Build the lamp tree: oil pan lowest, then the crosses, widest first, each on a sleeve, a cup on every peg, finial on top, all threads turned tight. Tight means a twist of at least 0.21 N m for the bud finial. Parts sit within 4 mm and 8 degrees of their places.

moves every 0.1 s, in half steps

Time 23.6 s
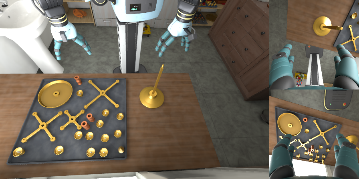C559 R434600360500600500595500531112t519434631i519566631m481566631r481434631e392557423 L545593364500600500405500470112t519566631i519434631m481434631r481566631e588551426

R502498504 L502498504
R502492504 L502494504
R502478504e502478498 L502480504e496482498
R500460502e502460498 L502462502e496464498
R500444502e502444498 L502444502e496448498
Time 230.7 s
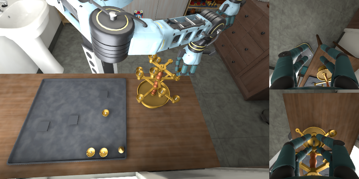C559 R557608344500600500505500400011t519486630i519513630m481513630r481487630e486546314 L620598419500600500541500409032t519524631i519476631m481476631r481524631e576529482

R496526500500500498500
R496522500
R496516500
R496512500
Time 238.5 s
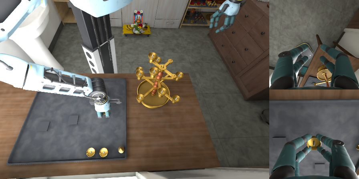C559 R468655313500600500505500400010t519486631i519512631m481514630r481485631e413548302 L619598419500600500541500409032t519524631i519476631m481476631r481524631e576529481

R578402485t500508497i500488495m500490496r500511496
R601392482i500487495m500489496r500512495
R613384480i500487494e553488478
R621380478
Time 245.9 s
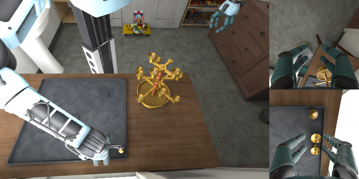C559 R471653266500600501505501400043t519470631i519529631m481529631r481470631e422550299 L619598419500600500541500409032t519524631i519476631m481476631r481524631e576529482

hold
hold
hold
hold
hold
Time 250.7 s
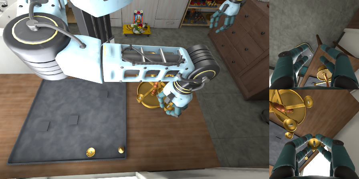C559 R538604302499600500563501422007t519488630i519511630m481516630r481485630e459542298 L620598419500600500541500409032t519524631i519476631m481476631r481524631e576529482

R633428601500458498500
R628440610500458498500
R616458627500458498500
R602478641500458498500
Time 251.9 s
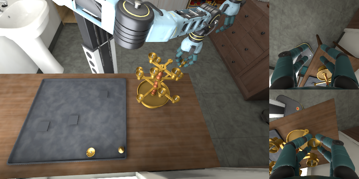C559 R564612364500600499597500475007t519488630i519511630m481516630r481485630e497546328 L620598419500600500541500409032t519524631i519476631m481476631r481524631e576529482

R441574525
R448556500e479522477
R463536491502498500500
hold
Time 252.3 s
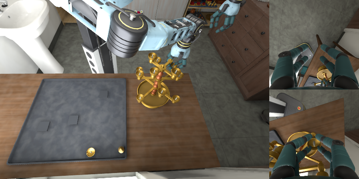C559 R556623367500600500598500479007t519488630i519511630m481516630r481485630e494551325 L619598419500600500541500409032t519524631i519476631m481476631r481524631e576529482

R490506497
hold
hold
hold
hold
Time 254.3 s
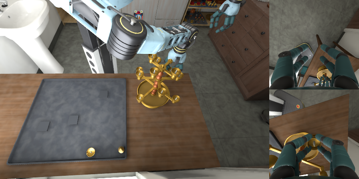C559 R555631366501600498598499479007t519488630i519511630m481516630r481485630e493555326 L620598419500600500541500409032t519524631i519476631m481476631r481524631e576529482

hold
hold
hold
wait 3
Rt499503498i500492496m500491496r500510496
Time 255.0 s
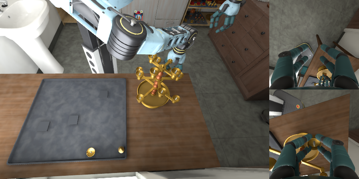C559 R555632367501600498598499479007t519488630i519511630m481516630r481485630e493555326 L620598419500600500541500409032t519524631i519476631m481476631r481524631e576529482

R498496500t499495500i500502499m500500499r500500499
Rt499486501i500514500m500510500r500489500
R498492500t500484502i500518501m500513501r500486501
R496488500t500488501i500517501m500512501r500486501
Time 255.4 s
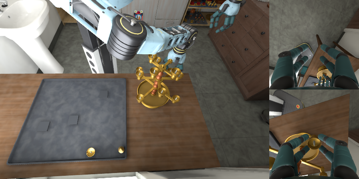C559 R555632367501600498598499479029t518476631i519521630m481523630r481477631e493555326 L620598419500600500541500409032t519524631i519476631m481476631r481524631e576529482

R496484500i500509500r500493500
R496474500i500503500m500503500r500497500
R500464502
R508452513
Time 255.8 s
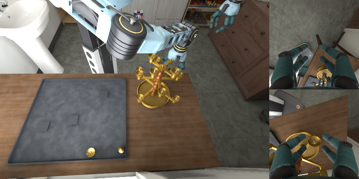C559 R555628367501600498598498479043t519470631i519530631m481530631r481470631e493554325 L620598419500600500541500409032t519524631i519476631m481476631r481524631e576529482

R515438524
R509414527e519458508
R496388518
R470366498
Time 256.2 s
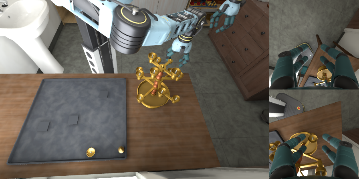C559 R557616370501600498598498479043t519470631i519529631m481530631r481470631e496548326 L620598419500600500541500409032t519524631i519476631m481476631r481524631e576529482

R447356475
R428358449
R414368427
R405390404e412446415
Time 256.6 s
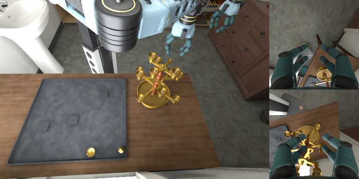C559 R548594364502600498598497479043t519470631i519529631m481530631r481470631e488538315 L620598419500600500541500409032t519524631i519476631m481476631r481524631e576529482

R401414387
R399446371
R398474361502500504500
R399502355
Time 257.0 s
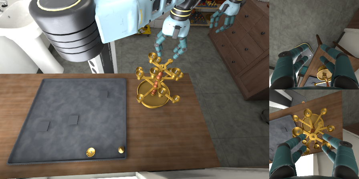C559 R533583345502600498598497479043t519470631i519529631m481530631r481470631e469533301 L620598419500600500541500409032t519524631i519476631m481476631r481524631e576529482

R399524355
R401546357
R400560361e355510482
R397574369
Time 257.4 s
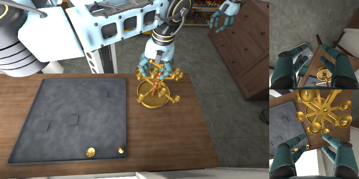C559 R518588322502600499598498479043t519470631i519529631m481530631r481470631e445536295 L619598419500600500541500409032t519524631i519476631m481476631r481524631e576529482

R396582375500500502500
R393590382
R393594388
R392600394
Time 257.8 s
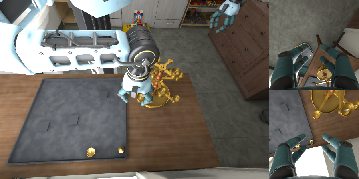C559 R502602303501600500598499479043t519470631i519529631m481530631r481470631e425538297 L619598419500600500541500409032t519524631i519476631m481476631r481524631e576529482

R391604400
R391606406
R388608410500500502500
R388612412
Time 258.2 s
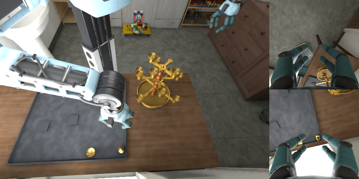C559 R485619287501600500598499479043t518470631i519529631m481530631r481470631e413539300 L619598419500600500541500409032t519524631i519476631m481476631r481524631e576530482

R389614416
R391618420
R392616424
R401610434
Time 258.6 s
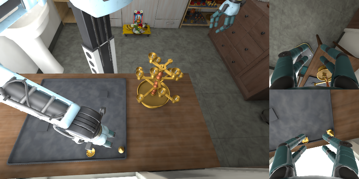C559 R468638274500600501598500479043t519470631i519529631m481530631r481470631e410541302 L619598419500600500541500409032t519524631i519476631m481476631r481524631e576530482

R414600443
R435584458e525524493
R455566470
R474540483
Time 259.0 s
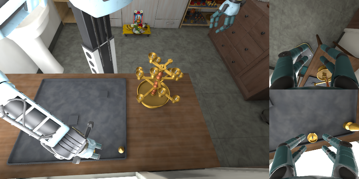C559 R456653266500600501598500479043t519470631i519529631m481530631r481470631e413545301 L619598419500600500541500409032t519524631i519476631m481476631r481524631e576530482

hold
hold
hold
R500500502
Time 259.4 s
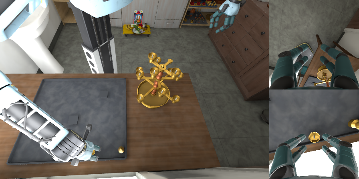C559 R455655264500600500598500479043t519470631i519529631m481530631r481470631e414546301 L619598419500600500541500409032t519524631i519476631m481476631r481524631e576530482

hold
R500502502t500505500i500495500m500495500r500505500
R500516502
R500530504t500505500r500505500
R500536504t500505500i500496500m500495500r500505500
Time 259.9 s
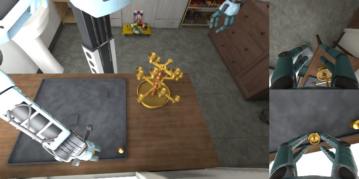C559 R455658265500600500598500479033t519476631i519525631m481526631r481475631e416547301 L619598419500600500541500409032t519524631i519476631m481476631r481524631e576530482

R500536504t500505500i500496500m500495500r500505500
R500528502t500505500i500496500r500505500
R500522502t500505500i500496500m500496500r500505500
Rt500505500i500496500m500496500r500505500
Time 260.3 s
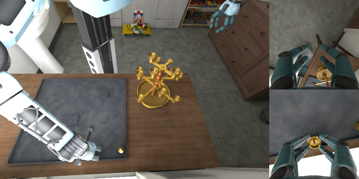C559 R455663265500600500598500479022t519482631i519520631m481520631r481481631e419550300 L619598419500600500541500409032t519524631i519476631m481476631r481524631e576530482

Rt500505500i500496500m500496500r500505500
Rt500505500i500496500m500496500r500505500
Rt500505500i500496500m500496500r500505500
R500500502t500501500i500496500m500501500r500502500
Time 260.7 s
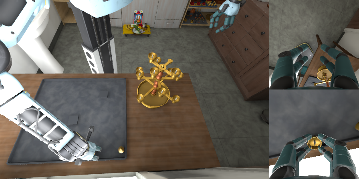C559 R455664265500600500598500479014t519487631i519517631m481517631r481485631e419551300 L619598419500600500541500409032t519524631i519476631m481476631r481524631e576530482

Rt500502499i500496499m500496499r500504499
Rt500506497i500492496m500490496r500509496
Rt500509496i500487495m500485495r500514494
Rm500487495
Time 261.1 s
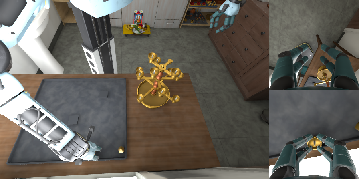C559 R455664265500600500598500479011t519488630i519515630m481515630r481487631e419551300 L619598419500600500541500409032t519524631i519476631m481476631r481524631e576530482

hold
hold
R500498504
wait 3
R500492502
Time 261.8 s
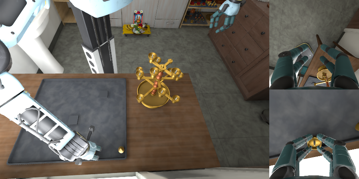C559 R455664265500600500598500479010t519489630i519515630m481515630r481487631e419551300 L619598419500600500541500409032t519524631i519476631m481476631r481524631e576530482

R500486502
R500472502
R502460504
R509446509
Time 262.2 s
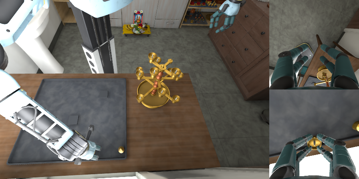C559 R455660265500600500598500479010t519489630i519515630m481515630r481487631e417549301 L619598419500600500541500409032t519524631i519476631m481476631r481524631e576530482

R524434519
R546418532
R567404546
R586392559
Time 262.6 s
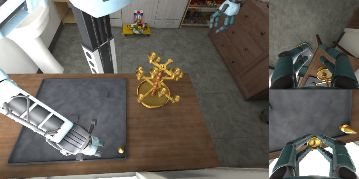C559 R461648269500600500598500479010t519489630i519515630m481515630r481487631e412544301 L619598419500600500541500409032t519524631i519476631m481476631r481524631e576530482

R599386566
R606384573
R610384576
R609384578
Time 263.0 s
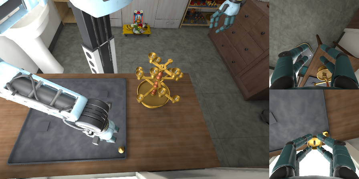C559 R478630280500600499598500479010t519489630i519515630m481515630r481487631e412540301 L619598419500600500541500409032t519524631i519476631m481476631r481524631e576530481

R609386578e549490480
R609386580e561490477
R609386582e578486475
R606386585
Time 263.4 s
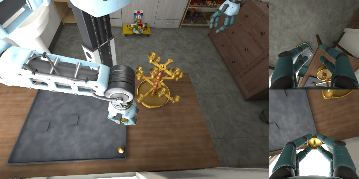C559 R495612292500600499598500479010t519489630i519515630m481515630r481487631e421539298 L619598419500600500541500409032t519524631i519476631m481476631r481524631e576529481

R604386587
R604390593
R603394597
R600404607
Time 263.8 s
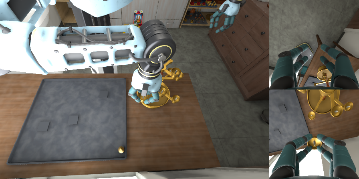C559 R510597304500600499598500479010t519489630i519515630m481515630r481487631e437537295 L619598419500600500541500409032t519524631i519476631m481476631r481524631e576529482

R599416615e630476508
R595436626e635476518
R594454636e637482531
R589476644e636490541
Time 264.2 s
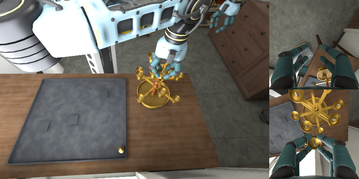C559 R529583325499600499598500479010t519489630i519515630m481515630r481487631e458533297 L620598419500600500541500409032t519524631i519476631m481476631r481524631e576529482

R583492647e632498554
R570508635e616500556
R556518620
R539524591
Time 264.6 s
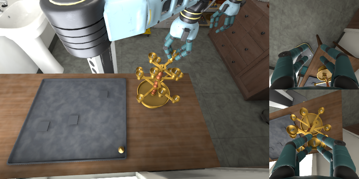C559 R541583347499600499598501479010t519489630i519515630m481515630r481487631e477532306 L620598419500600500541500409032t519524631i519476631m481476631r481524631e576529482

R523526563
R510520535
hold
hold
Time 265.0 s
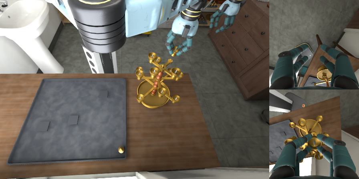C559 R544587356499600500598500479010t519489630i519515630m481515630r481487631e483534310 L620598419500600500541500409032t519524631i519476631m481476631r481524631e576529482

hold
hold
hold
Rt499506498i501489495m501488495r501513494
hold
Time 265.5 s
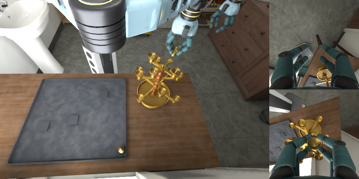C559 R545587356500600500598500479010t519488630i519515630m481515630r481487630e483534310 L620598419500600500541500409032t519524631i519476631m481476631r481524631e576529482

R494500497
hold
hold
hold
R494514499
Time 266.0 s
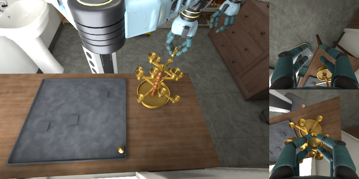C559 R544587356500600500598500479010t518488630i519514630m481515630r481487630e483534310 L620598419500600500541500409032t519524631i519476631m481476631r481524631e576529482

R494526499
R492534499500500502500
R494532499
R496526500500502500500
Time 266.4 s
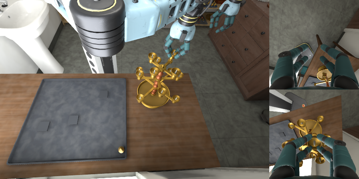C559 R544591355499600500598501479010t518488630i519514630m481515630r481487630e483536310 L620598419500600500541500409032t519524631i519476631m481476631r481524631e576529482

R496522500
R496516500
R496512498500502500500
R498506498
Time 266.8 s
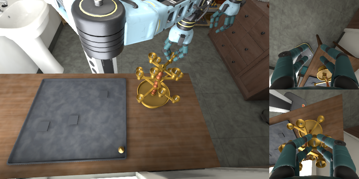C559 R544595355499600500598501478010t518488630i519514630m481515630r481487630e482538310 L620598419500600500541500409032t519524631i519476631m481476631r481524631e576529482

R498502498500502500500
hold
hold
Rt500505498i501492497m501491497r501509496
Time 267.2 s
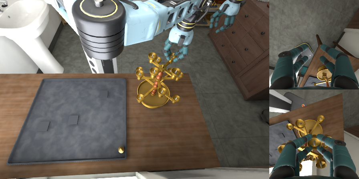C559 R544595355499600500597501477010t518488630i519514630m481515630r481487630e482538310 L620598419500600500541500409032t519524631i519476631m481476631r481524631e576529482

R496496500t500502499i500497499m500497499r500503499
Rt500499500i500501500m500501500r500499500
R496492500t500497500i500503500m500503500r500497500
R496490500t500495500i500505500m500505500r500495500
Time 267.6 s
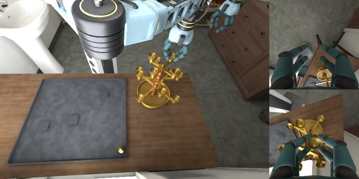C559 R544594355499600500597501477015t519486630i519517630m481517631r481484631e482538310 L620598419500600500541500409032t519524631i519476631m481476631r481524631e576529482

R498484502t500480500i500518500m500518500r500482500
R498474502t500478500i500519501m500520500r500481500
R496466500t500486500i500512500m500512500r500486500
R495464489i500505500
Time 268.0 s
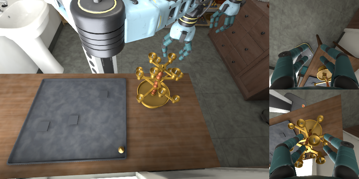C559 R544590355499600500597501477052t519466631i519534631m481534631r481467631e483537310 L620598419500600500541500409032t519524631i519476631m481476631r481524631e576529482

R493466475r500498500
R486468446500496500500
R476470418498490500500e452480466
R463476389496476500500
